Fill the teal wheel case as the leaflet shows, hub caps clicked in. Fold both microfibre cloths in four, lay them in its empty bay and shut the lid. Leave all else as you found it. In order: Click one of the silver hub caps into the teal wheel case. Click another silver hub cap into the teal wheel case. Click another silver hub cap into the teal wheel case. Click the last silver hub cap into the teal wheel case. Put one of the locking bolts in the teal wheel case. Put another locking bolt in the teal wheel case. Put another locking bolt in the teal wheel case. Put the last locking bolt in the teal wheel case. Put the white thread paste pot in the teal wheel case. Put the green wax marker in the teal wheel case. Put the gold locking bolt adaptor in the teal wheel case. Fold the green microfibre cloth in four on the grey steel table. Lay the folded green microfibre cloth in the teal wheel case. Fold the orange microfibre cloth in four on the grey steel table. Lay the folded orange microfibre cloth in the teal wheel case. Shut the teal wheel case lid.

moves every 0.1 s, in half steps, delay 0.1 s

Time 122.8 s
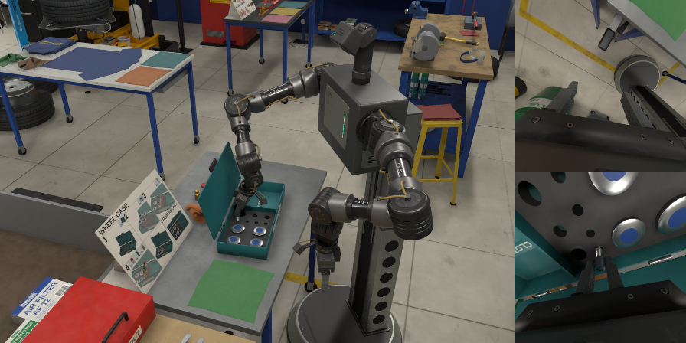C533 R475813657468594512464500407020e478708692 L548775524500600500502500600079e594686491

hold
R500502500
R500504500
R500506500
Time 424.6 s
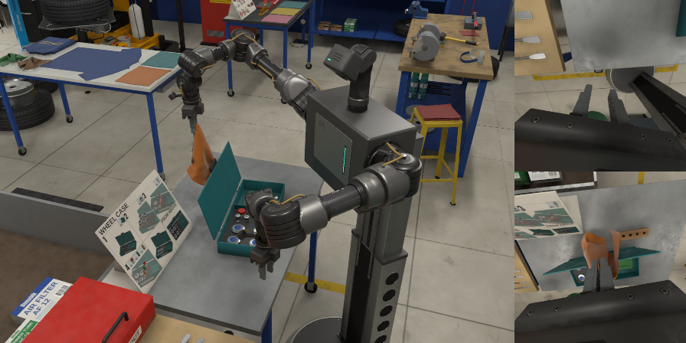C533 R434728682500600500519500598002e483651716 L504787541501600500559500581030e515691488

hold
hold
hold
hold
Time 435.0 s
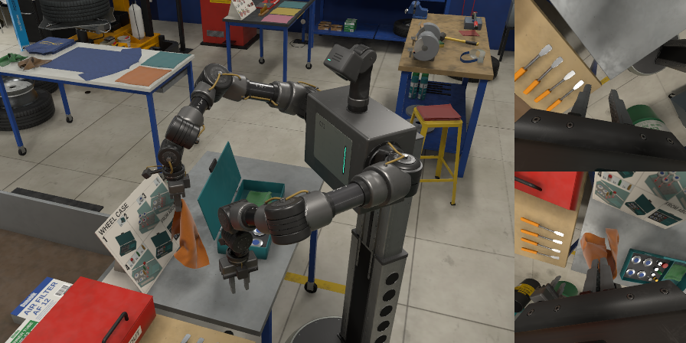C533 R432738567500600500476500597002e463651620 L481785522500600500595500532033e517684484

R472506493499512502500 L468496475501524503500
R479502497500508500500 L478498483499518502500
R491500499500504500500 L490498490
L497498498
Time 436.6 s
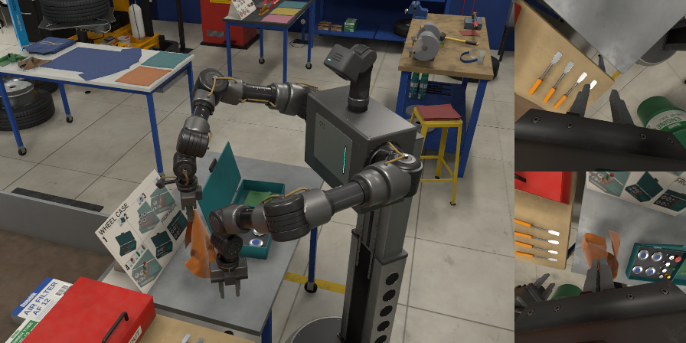C533 R443751569500600500484500599002e459656623 L475784517500600500599500516036e516683485

R523522504
R511508502
hold
hold
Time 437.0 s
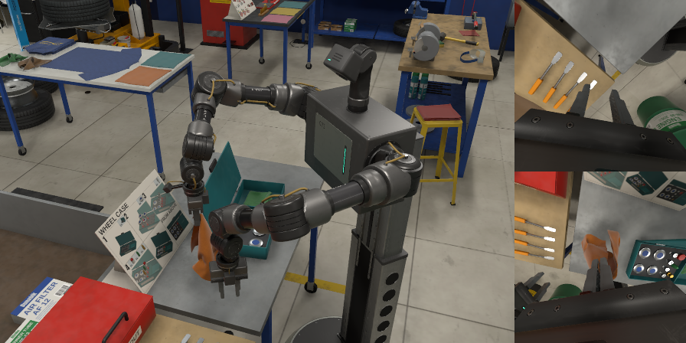C533 R447755569500600500484500599002e458659624 L475784517500600500599500516036e516683485

hold
R514516504500502500500
R529532505501504498500 L499500502502502501500
R538540506
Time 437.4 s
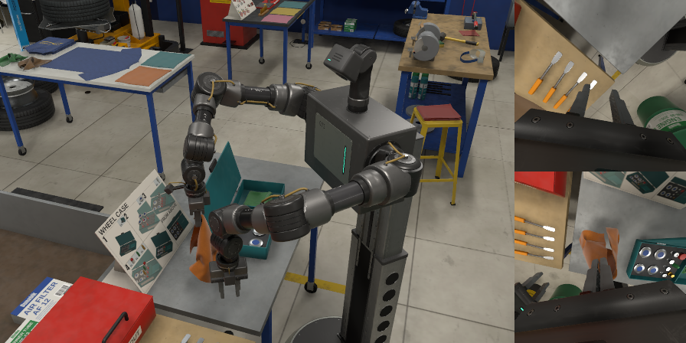C533 R448757570500600500484500599002e458660625 L475784517500600500599500516036e516683485

R538540506
R538540506
R538538506
R538538506
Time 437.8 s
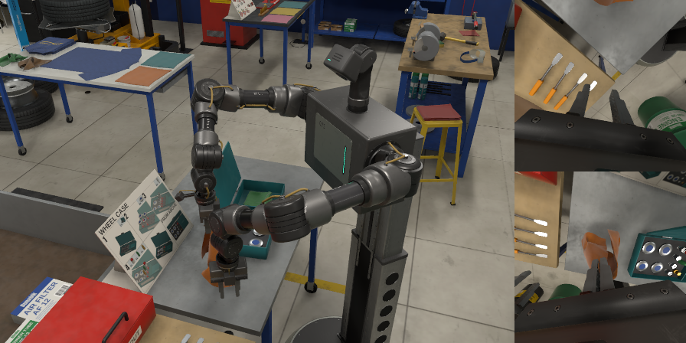C533 R456766571500600501485500599002e456665624 L475784517500600500599500515036e517683485

R538540506e499520495
R538540506
R538538506
R538538506
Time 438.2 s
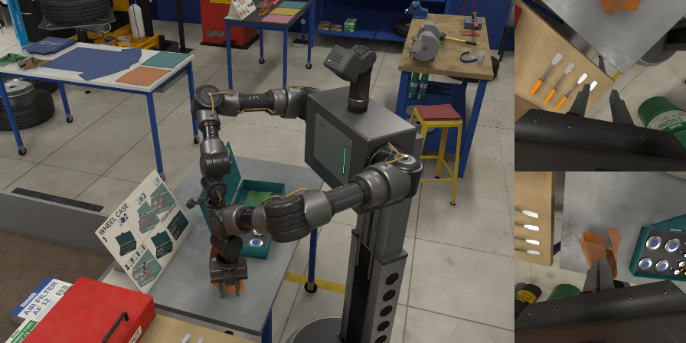C533 R464774572500600500485500599002e456670623 L475784517500600500599500515036e517683485

R538540506
R538540506
R538538506
R538538506
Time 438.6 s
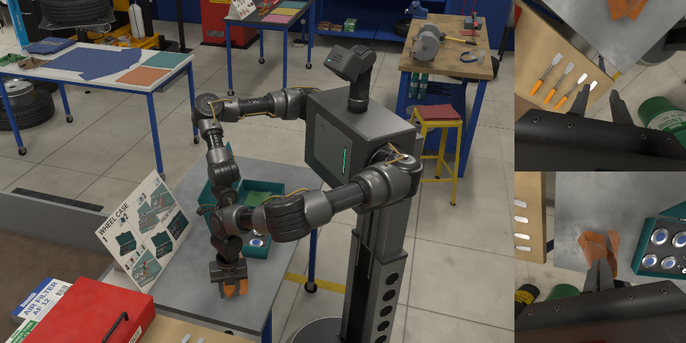C533 R472782573501600501485500599002e456677621 L475784517500600500599500515036e517683485

R536538505
R538538506
R538540506
R537540508
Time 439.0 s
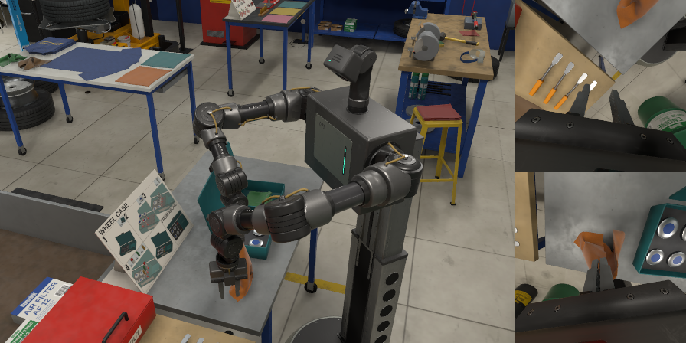C533 R479789574501600501485500599002e456684618 L475784517500600500599500515036e517683485

R537538508
R538538506
R538538506e511532481
R535536504
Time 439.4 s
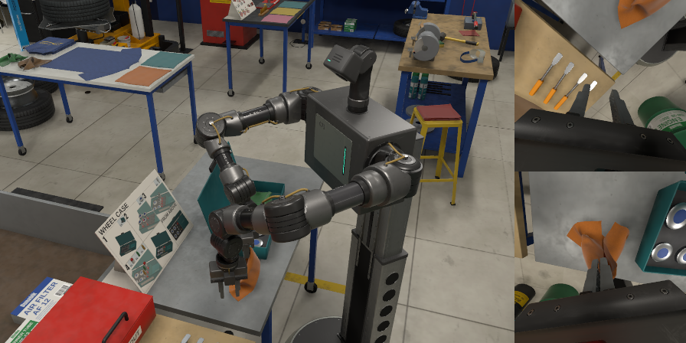C533 R487799576501600501485500599002e458692615 L475784517500600500599500515036e517683485

R532534505
R525526505
R517518503
R508508502 L500500500
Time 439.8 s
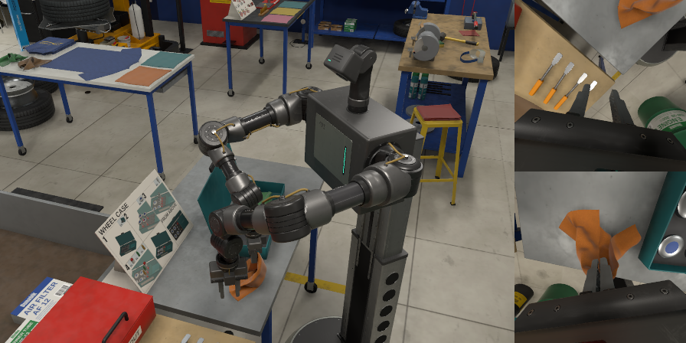C533 R493805576500600500485500599002e460698612 L475784517500600500599500515036e517683485

hold
R500500500
hold
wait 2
R504500505500506500500 L498502508501508498500
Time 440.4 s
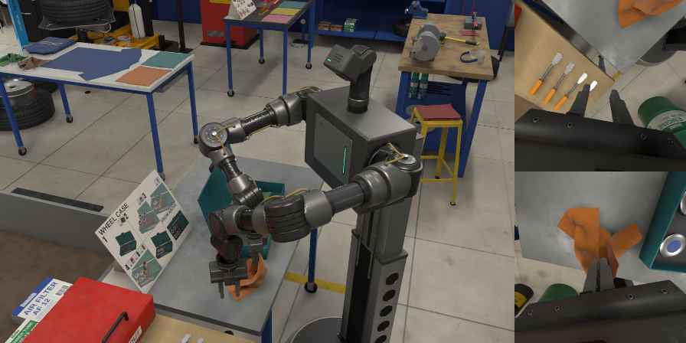C533 R494806577501600500485500599002e460699612 L475784517500600500599500515036e517683485

R508500507500516500500 L493506517501516498500
R510500510499524502500 L488508525500526500500
R513500514499530502500 L485510530497534501500
R517502514500532500500 L484512532498536499500
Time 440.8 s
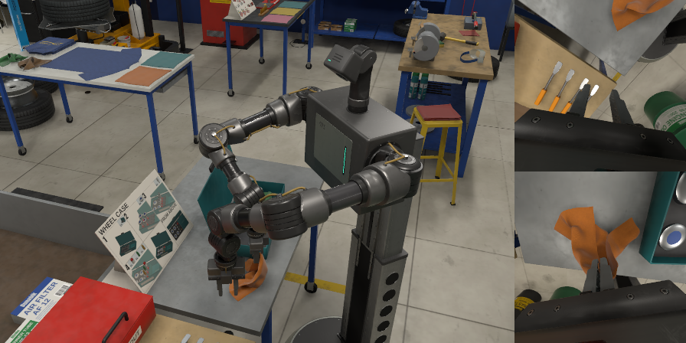C533 R495806578500600500497500600002e460700613 L473786521500600501600500501036e515683488

R515502513500532500500 L485512533500536500500e479498536
R515502513500532500500 L484512532502536501500
R515500513500534500500 L485512530500538500500
R515502513500534500500 L485512533500538500500
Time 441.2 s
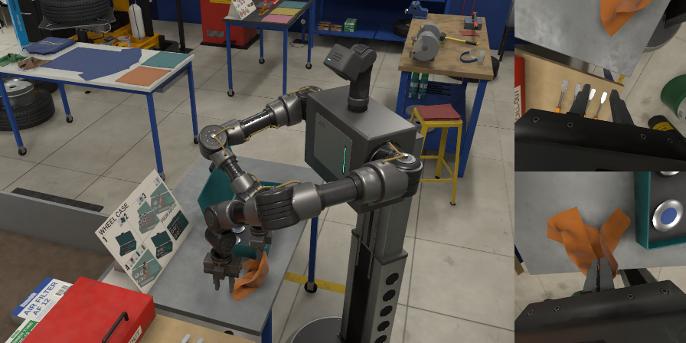C533 R499806581500600500521500598002e460702614 L470788527500600501597500475036e511684496

R514502512500532500500e499506502 L485512533499536502500
R514502512500532500500 L487512534500536500500
R512500511500532500500 L490512533500536500500
R513500510500526500500 L492512534500536500500e492518530
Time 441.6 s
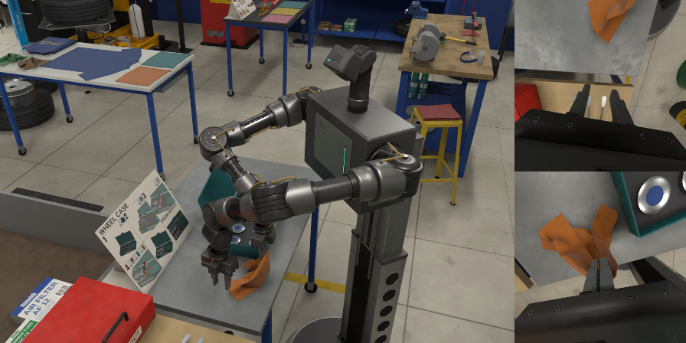C533 R501806584500600500543500590002e460704615 L467791534501600500587499450036e508685504

R511500509500520500500 L492514537500536500500
R509502508500514500500 L496514539500536500500
R508502509500512500500 L498514540499538502500
R508500509500512500500 L499516541500536500500e496518530
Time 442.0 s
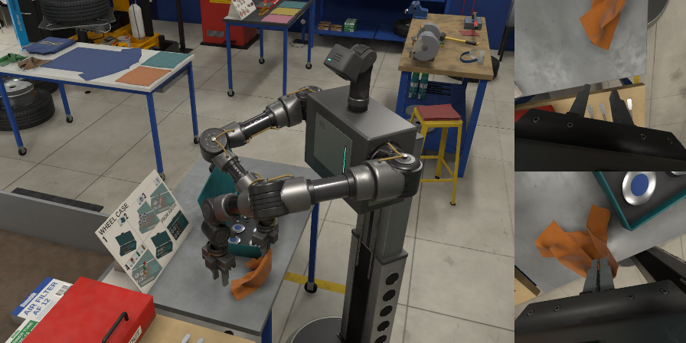C533 R504807585500600500555500584002e460706615 L466794542501600500571499429036e506688511

R509500508500512500500 L500516544502536501500e496520528
R508502507500510500500 L501516542502536501500e496522528
R507502504500510500500 L502514540500538500500e496524530
R506502506500510500500 L502514540500536500500e496526530
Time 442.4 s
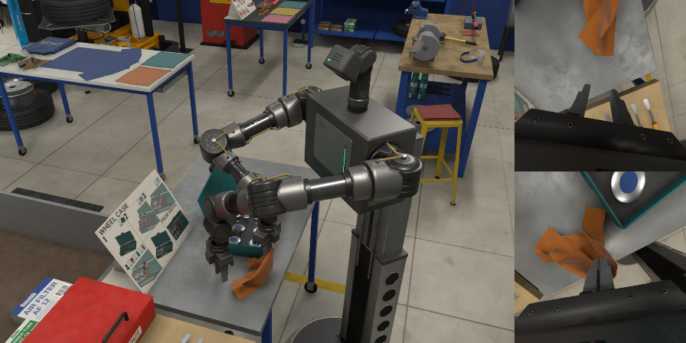C533 R505807587500600500561500579002e460707616 L466797551500600500549500413036e505692517

R506500506500510500500 L503516543500536500500e497526533
R505500507500510500500 L503516543500536500500e500526532
R506502506500512500500 L503516543500536500500e502524533
R506502506500510500500 L503514539500534500500e503518532
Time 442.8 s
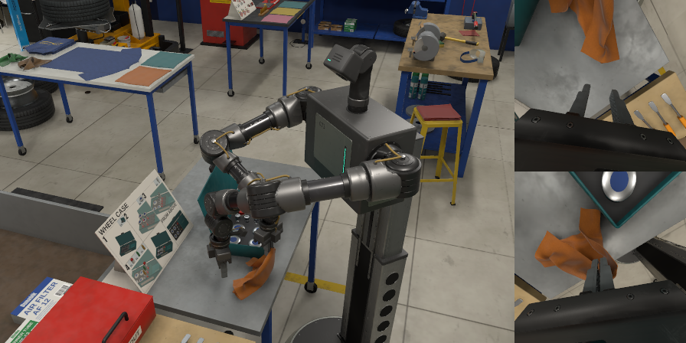C533 R506807588500600500567500574002e461708616 L466800559501600500525500403036e504697524

R506500506500510500500 L502512536500532500500e504516530
R504500505 L500510528500524500500e501514526
R503502502500506500500 L501508519500518500500e503514515
R502500501 L501504510e504506505
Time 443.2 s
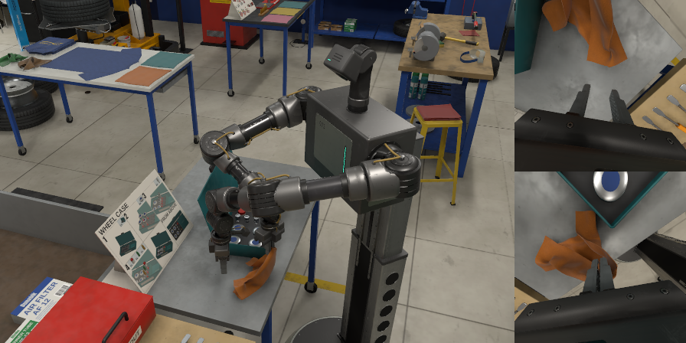C533 R507807589500600500571501570002e461709616 L467803566501600500505500400036e504701531

L501500503
L500500500
hold
hold
L507512504
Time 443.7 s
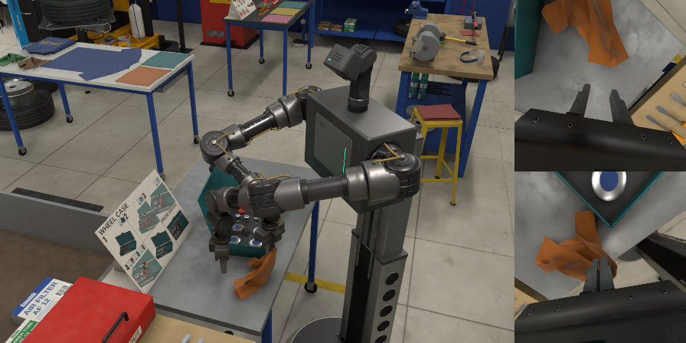C533 R507807589500600500572501570002e461709616 L467803567501600500502500400036e505702532

L513524510501500503500
L522540515e507538500
L525548517500498500497e513548505
L528554519500498500500e514554508
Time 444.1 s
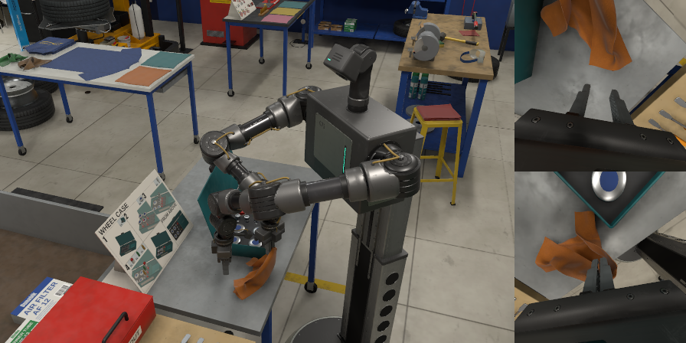C533 R507807589500600500572501570002e461709616 L469808569500600500502500400036e505706532

L526554519e518558508
L524556518e523564509
L520554514
L515544511
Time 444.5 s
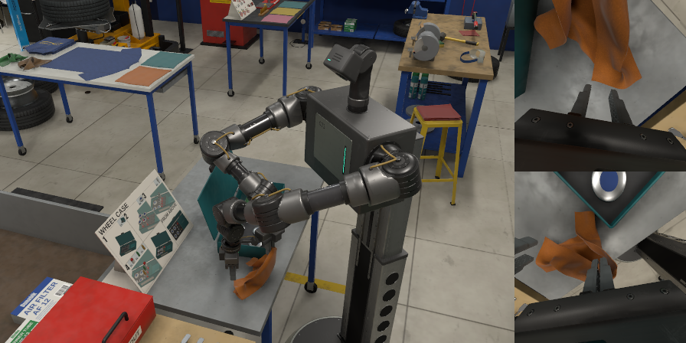C533 R507807589500600500572501570002e461709616 L474819573500600500503500400033e509718534

L509530508
L505518503
L502510501
hold
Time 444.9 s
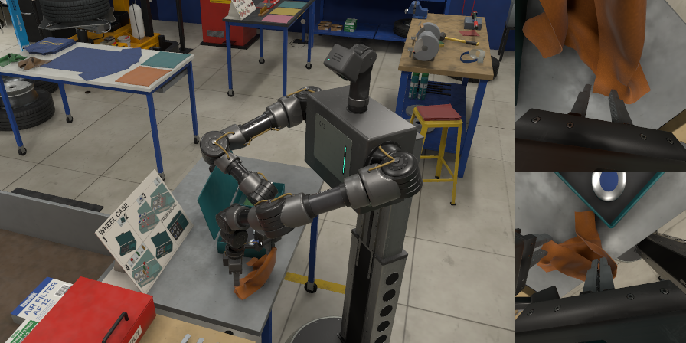C533 R507807589500600500572501570002e461709616 L477826574500600500503500400033e511723537

hold
L500500500
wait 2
L500502500
L500504500
L502506501
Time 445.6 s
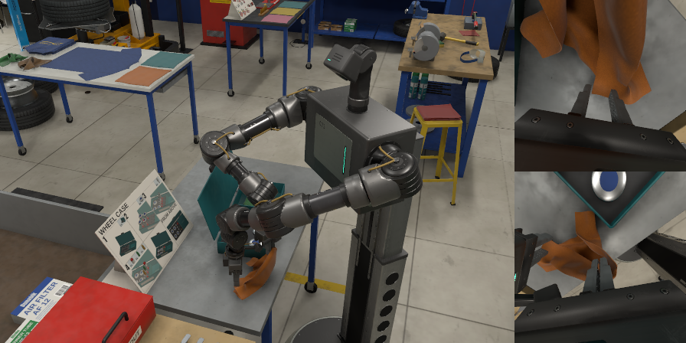C533 R507807589500600500572501570002e461709616 L476827574500600500503500400033e512724537

L502506501
L500508500e508512498
L500508500e510516499
L501508498
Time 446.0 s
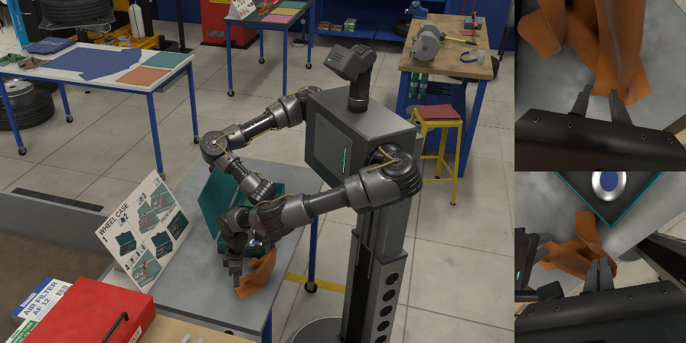C533 R507807589500600500572501570002e461709616 L477828574500600500503500400033e512725538

L500500500
hold
hold
hold
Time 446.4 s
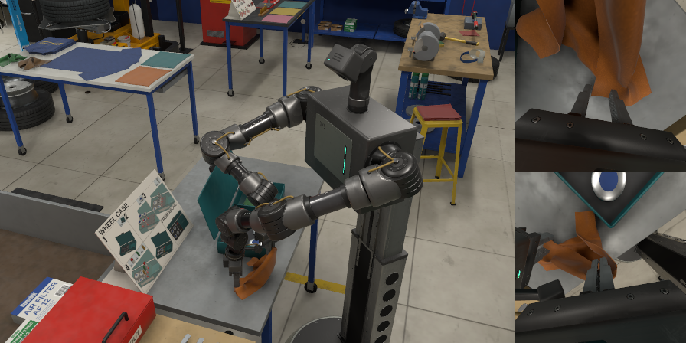C533 R507807589500600500572501570002e461709616 L477829574500600500503500400033e513726538

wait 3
L501502498
L501504498
L500506500
L500506500502500501496
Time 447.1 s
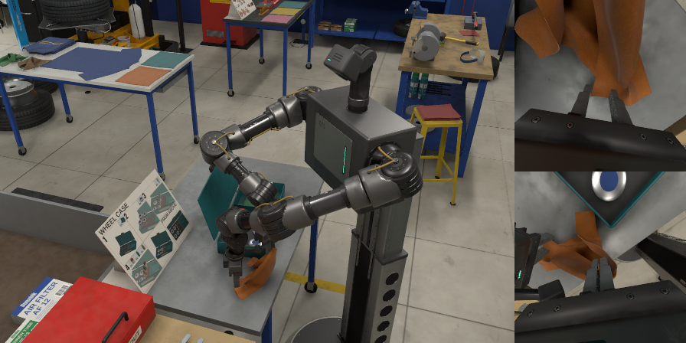C533 R507807589500600500572501570002e461709616 L477829574500600500503500400033e513726538

L501506498
L500506496500500500492
L500506496
L500506496502500501496
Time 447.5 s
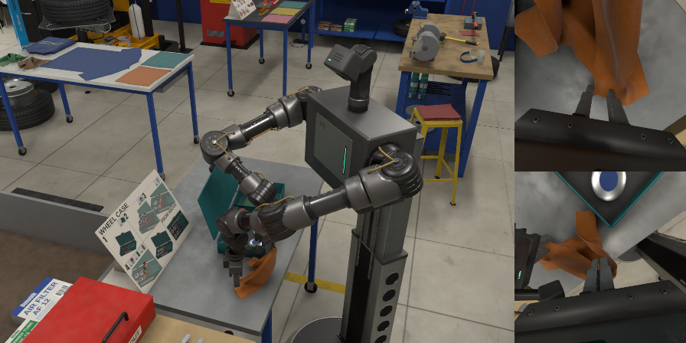C533 R508807589500600500572501570002e461709616 L477829574500600500503500400025e513726538

L501504494
L501504494502500501496
L500506493
L499506495501500498496
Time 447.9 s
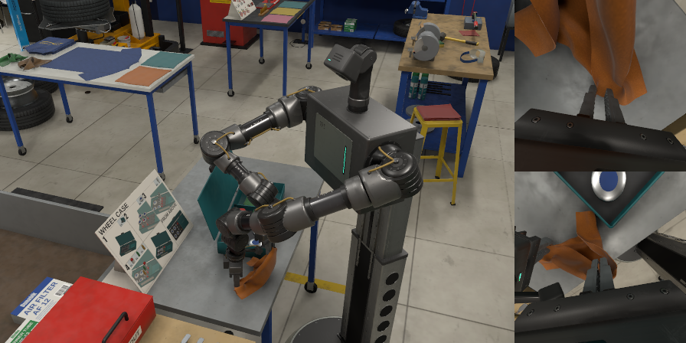C533 R508807589500600500572501570002e461709616 L477829573499600500503500400017e513726536

L501506494
L501506494500500500496
L500504493
L500504493500500500497
